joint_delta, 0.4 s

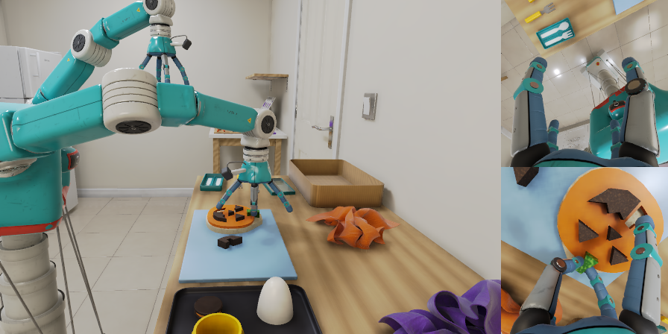R joints 104 67 -106 71 115 -78 -42, 563 -399 41, 0 1 -100, 47 88 1, 8, tips 0 -10 124, 87 0 116, 0 11 124, -87 0 116. L joints 150 11 -119 34 -18 108 -42, 416 -51 344, 0 0 -100, 0 -100 0, 126, tips 0 73 123, 73 0 123, 0 -73 123, -73 0 123. Torso joints 333. Base. Camera 229 -1073 332, 42 88 -24, 90 -43 2

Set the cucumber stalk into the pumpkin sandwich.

R500500500500500500500506t500496499i500500500m500504500r500500500 B500500500
